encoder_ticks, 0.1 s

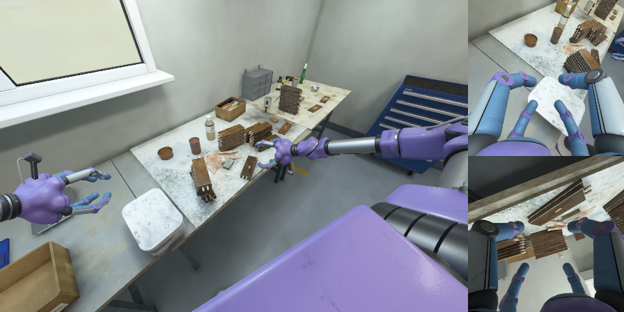R joints -36 95 104 -22 5 78, 601 -487 130, 74 30 -60, 36 58 73, 121, tips 0 -71 179, 70 0 179, 0 70 179, -70 0 179. L joints 10 45 124 -136 88 -69, 581 239 287, 54 -55 -64, 7 -73 68, 67, tips 0 48 178, 39 0 177, 0 -39 177, -39 0 177. Head -26 44. Camera 94 -37 734, 65 -32 -69, -45 -90 0
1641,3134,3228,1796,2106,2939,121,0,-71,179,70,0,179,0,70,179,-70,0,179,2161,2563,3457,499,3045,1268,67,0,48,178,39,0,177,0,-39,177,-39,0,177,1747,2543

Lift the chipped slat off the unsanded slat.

1642,3119,3236,1790,2080,2945,122,0,-71,179,71,0,179,0,71,179,-71,0,179,2162,2553,3456,494,3046,1261,55,0,42,177,39,0,177,0,-39,177,-39,0,177,1747,2543
